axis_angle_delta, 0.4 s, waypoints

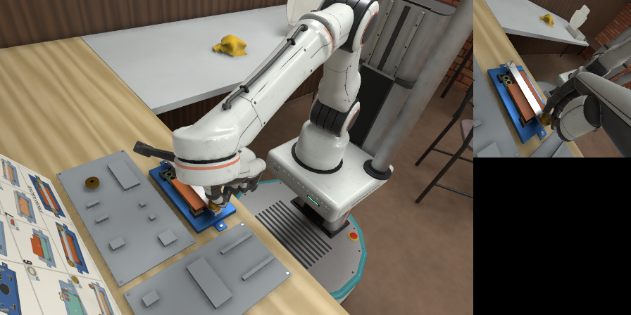R 523 54 70, -2 -1 -100, -87 -49 2, 0, tips 9 64 170, 34 84 178, 9 80 176, -15 60 79, -31 59 72. Base. Camera 837 395 616, -53 -52 -67, -77 63 12

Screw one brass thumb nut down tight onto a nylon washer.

position: 0.2 -0.2 -0.3; rotation: 0.01 0.02 1.00 3.8; gripper: 1.2; thumb: 1.0 -1.7 0.5; index: -0.1 0.5 0.0; middle: 0.0 0.9 0.2; ring: 0.0 -0.2 0.8; little: 0.1 -0.3 0.8
base: 0.0 0.0 0.0
